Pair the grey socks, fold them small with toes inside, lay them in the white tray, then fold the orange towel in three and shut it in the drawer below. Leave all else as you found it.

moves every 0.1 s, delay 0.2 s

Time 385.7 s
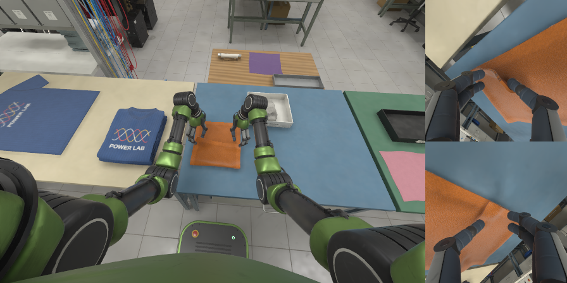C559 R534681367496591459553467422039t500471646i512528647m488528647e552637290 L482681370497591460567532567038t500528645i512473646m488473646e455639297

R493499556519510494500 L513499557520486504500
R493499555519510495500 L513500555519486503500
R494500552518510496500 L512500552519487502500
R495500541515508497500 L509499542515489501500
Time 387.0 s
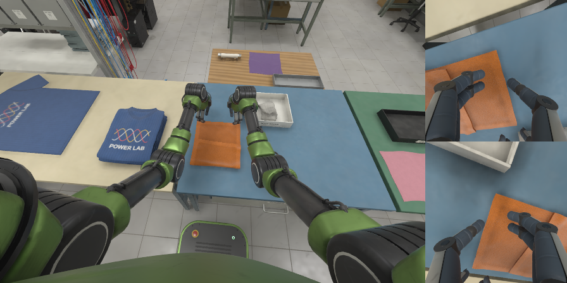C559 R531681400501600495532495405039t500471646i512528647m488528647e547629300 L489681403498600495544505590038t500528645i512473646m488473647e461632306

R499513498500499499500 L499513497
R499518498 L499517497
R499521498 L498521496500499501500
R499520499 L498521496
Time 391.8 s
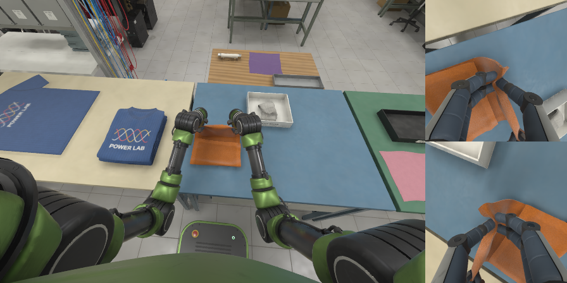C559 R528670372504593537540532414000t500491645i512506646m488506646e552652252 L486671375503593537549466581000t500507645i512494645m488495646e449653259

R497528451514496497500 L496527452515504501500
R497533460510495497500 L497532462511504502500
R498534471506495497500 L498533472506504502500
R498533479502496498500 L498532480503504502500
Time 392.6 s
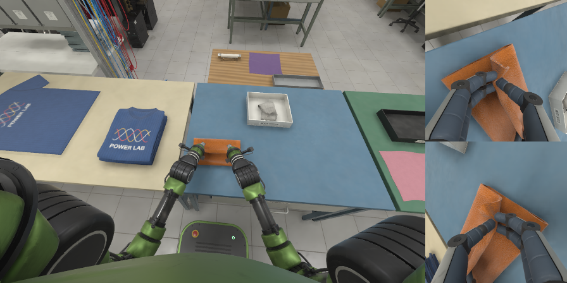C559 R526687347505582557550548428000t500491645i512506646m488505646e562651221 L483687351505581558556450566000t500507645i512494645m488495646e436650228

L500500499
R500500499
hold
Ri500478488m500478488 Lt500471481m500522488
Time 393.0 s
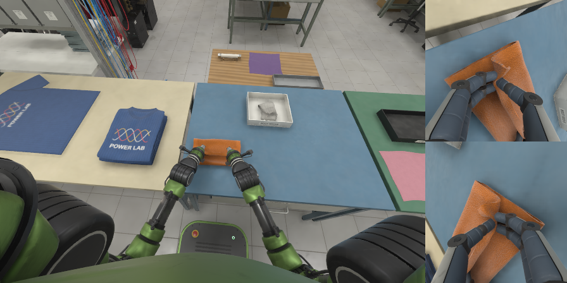C559 R526689346505582557550547428000t500491645i512506646m488505646e563651221 L483689350505582558557450566000t500507645i512494645m488495646e436650228

R500499499t500518489i500488493m500488493 L500499499t500482489i500511494m500511494
R500498499t500495498i500509499m500509499 L500498499t500505498i500491500m500491500
R500497499t500479501i500523501m500524501 L500497498t500522500i500477501m500476501
R500496498t500476502i500526501m500526501 L500496498t500526501i500474502m500474501
R500494497t500480502i500520501 L500494497i500480501
R500492495t500492500i500508500 L499492496t500509500i500491500m500488500
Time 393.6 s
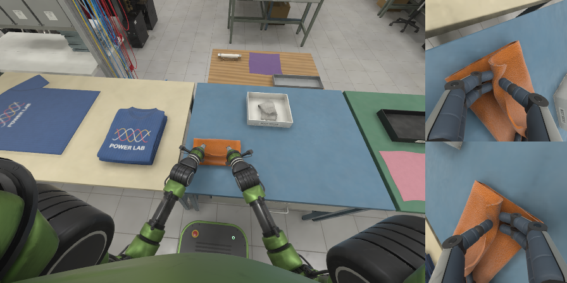C559 R526688346505582557550547428030t500476645i512523647m488522646e563651220 L484688350505582558557450566029t500524645i512477646m488478646e436650227

R502486493t500498500m500507500 L497486493t500502500i500498500m500492500
R504480490 L494480491
R507475489499498499500m500500501 L491475491499501501500t500499500m500499500
R509474490497497498500 L489474493497503503500m500502500
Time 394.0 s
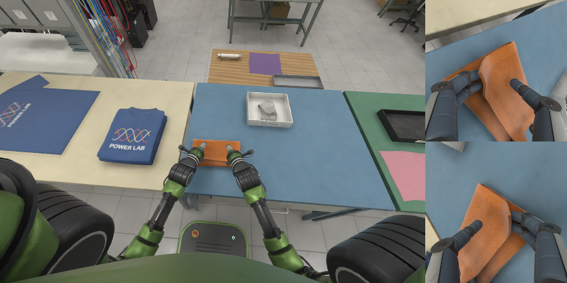C559 R527684344505582557550547428048t500467645i512531646m488533646e563651219 L483684348505582558557450566048t500533645i512468647m488466646e435649226

R513478495493493496500m500497500 L487478500494506505500m500503500
R516484500490490494500m500498500 L485484507491509507500
R517489505488486493500 L485489514489512507500
R518491508487484493500 L484491517487513508500
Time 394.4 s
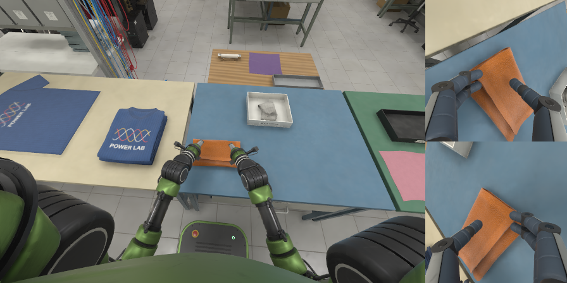C559 R531676342505585552557540428047t500467645i512531646m488532647e562651219 L478676348504585552563457565047t500532645i512469647m488468646e438650227

R518492509486483493500 L484491518487514508500
R519491509486482493500 L483491518486514507500
R519492508486482494500 L483492517486515507500
R519492508486482495500 L482492517486515506500
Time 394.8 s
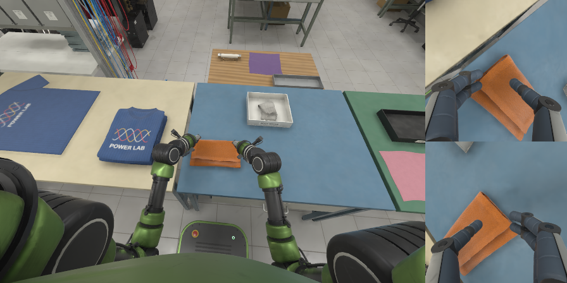C559 R537674344503592538573524436047t500467645i512531646m488531647e557653230 L473674354503592538576473559046t500532645i512469647m488468646e444653240

R519492508485483496500 L483492517487515506500
R519492508486482496500 L483492517487515505500
R520492508486482497500 L483492518486515504500
R519492507486482498500 L483492518486515504500
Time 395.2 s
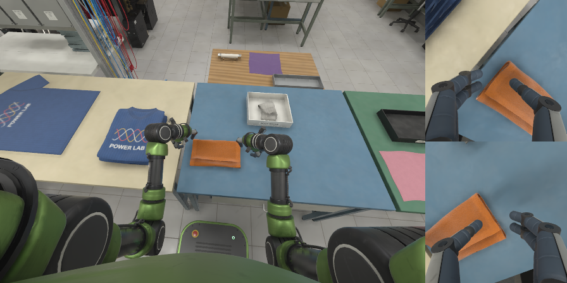C559 R544671347502597523586510451047t500467645i512531646m488531647e556653246 L467671359502597523587487547046t500532645i512469647m488468646e446653259

R519492507486482499500 L483492517487515503500
R517493507487483499500 L484493515488514503500
R514494505490487499500 L487494512490511502500
R510495503493491500500 L491495508493508501500
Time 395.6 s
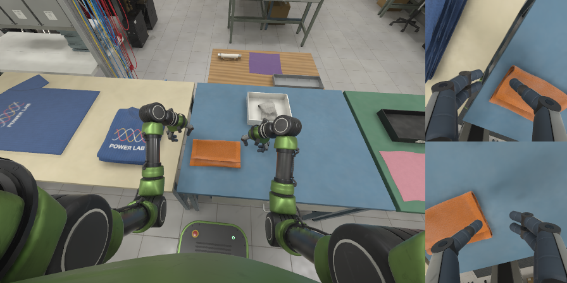C559 R550669349500600507595502470047t500467645i512531646m488531647e558650262 L461669365501600507595497531046t500532645i512469647m488468646e445649277

R506496501496495500500 L495496504
hold
hold
hold
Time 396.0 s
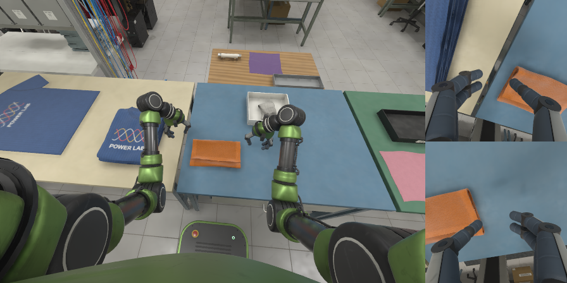C559 R553668350500600500598500478047t500467645i512531646m488531647e560648268 L458668367500600500597500524046t500532645i512469647m488468646e444646283

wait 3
L501500499
hold
hold
L500500499
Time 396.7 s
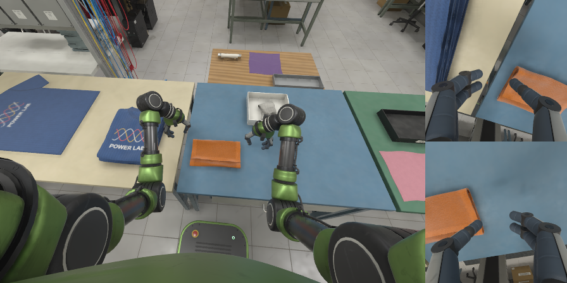C559 R553668350500600500598500478047t500467645i512531646m488531647e560648268 L459668367500600500597500525046t500532645i512469647m488468646e444646284

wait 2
B498497500
B491491500
B481482500
B471473500
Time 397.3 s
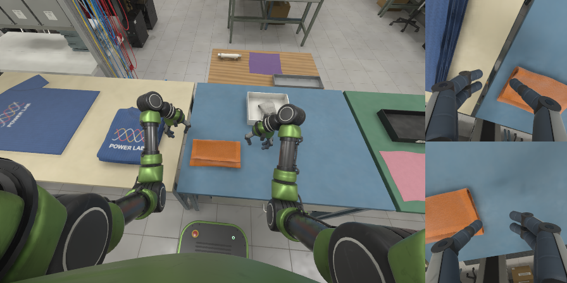C559 R553668350500600500598500478047t500467645i512531646m488531647e561648267 L459668367500600500597500525046t500532645i512469647m488468646e446646282

B463465499
R503499496 B457459499
B453456500
B453456500
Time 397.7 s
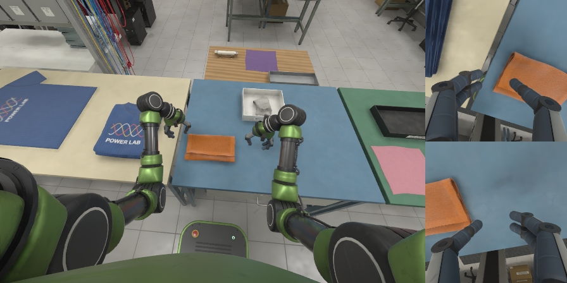C560 R553668347500600499598500478047t500467645i512531646m488531647e562649260 L459669364500600500597500525046t500532645i512469647m488468646e447647275

L499497492500500500500 B455458499
B460462499
B467468499
L499504505 B476475500
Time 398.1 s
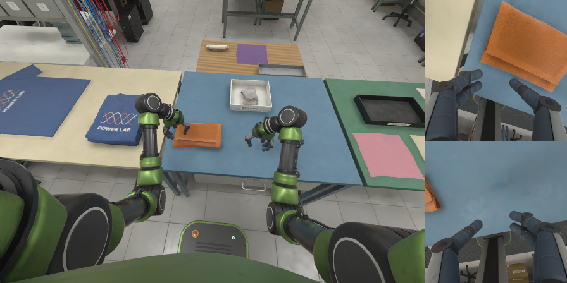C559 R552667346500600501598500478047t500467645i512531646m488531647e560649262 L458667364500600500597500525046t500532645i512469647m488468646e445647278

B485484500
hold
hold
hold
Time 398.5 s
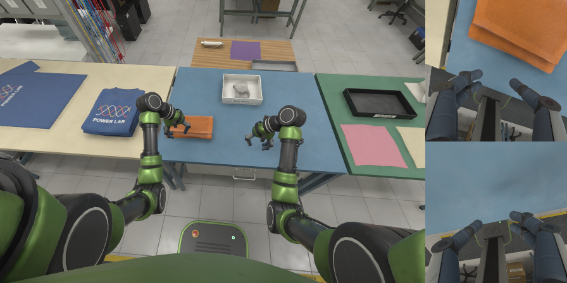C559 R552668347500600500598500478047t500467645i512531646m488531647e558649263 L458668364499600500597501525046t500532645i512469647m488468646e443647279

hold
hold
hold
hold
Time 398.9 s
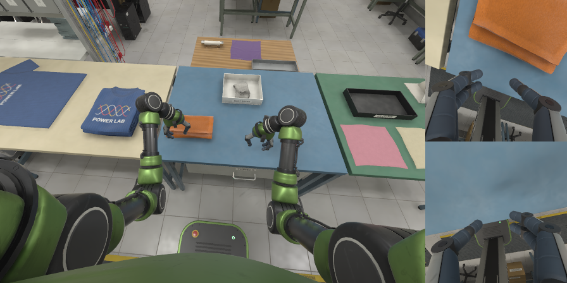C560 R553668346500600500598500478047t500467645i512531646m488531647e560649262 L459668363500600499597500525046t500532645i512469647m488468646e445647277

hold
hold
R499502493503497500500t500505500i500495500m500495500
R498505484506493499500 L500500498
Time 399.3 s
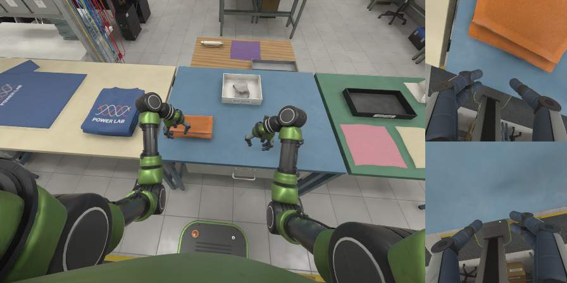C560 R553668346500600500598500478047t500467645i512531646m488531647e559649262 L458668364500600499597500525046t500532645i512469647m488468646e444647278

R497509471511487498500t500505500i500495500m500495500
R496513461515481497500t500501500i500499500m500499500
R494515454518476495500t500508498i500494499m500494499
R494517450518473492500t500502500i500498500m500498500
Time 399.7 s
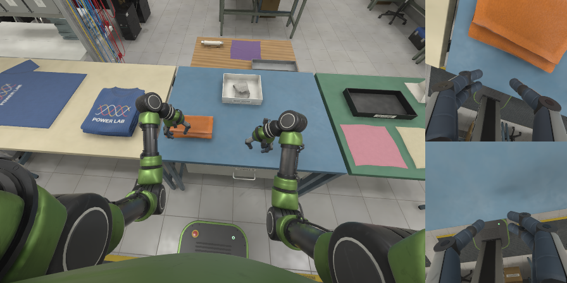C560 R552669340501600509599500488037t500472645i512526646m488526647e558652251 L458668363500600499597500525046t500532645i512469647m488468646e444647278

R493518450516471490500t500508498i500494499m500494499
R493519452514470489500t500499501i500500501m500500501
R491522457513469488500
R490526464512469487500m500502500
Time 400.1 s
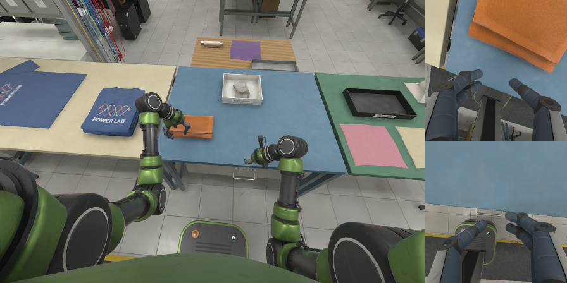C559 R550675324504595530598490519027t500478644i512522646m488522646e554653227 L458668364500600499597500525046t500532645i512469647m488468646e444647278

R488530471513470486500i500501500m500501500
R487533477514471484500t500499500
R486535480514472483500
R486535481514473482500
